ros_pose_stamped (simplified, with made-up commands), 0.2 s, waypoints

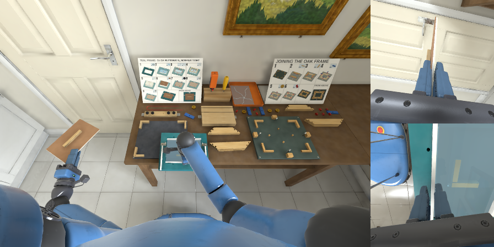R 426 -3 52, 1 0 -100, 98 21 1, 14. L 414 501 180, 100 9 -1, -1 -1 -100, 10. Base. Head 0 55. Camera 102 0 856, 57 0 -82, 0 -100 0
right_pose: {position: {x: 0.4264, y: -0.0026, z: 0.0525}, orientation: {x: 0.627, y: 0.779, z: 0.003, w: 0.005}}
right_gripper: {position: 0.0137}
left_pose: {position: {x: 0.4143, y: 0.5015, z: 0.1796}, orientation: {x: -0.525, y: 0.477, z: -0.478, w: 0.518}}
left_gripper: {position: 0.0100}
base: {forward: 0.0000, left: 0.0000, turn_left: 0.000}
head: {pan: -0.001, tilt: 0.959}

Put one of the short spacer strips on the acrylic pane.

right_pose: {position: {x: 0.4265, y: 0.0274, z: 0.0525}, orientation: {x: 0.510, y: 0.860, z: 0.007, w: 0.008}}
left_pose: {position: {x: 0.4147, y: 0.5016, z: 0.1804}, orientation: {x: -0.520, y: 0.477, z: -0.480, w: 0.521}}
left_gripper: {position: 0.0000}
base: {forward: -0.0002, left: 0.0005, turn_left: 0.000}
head: {pan: -0.004, tilt: 0.960}
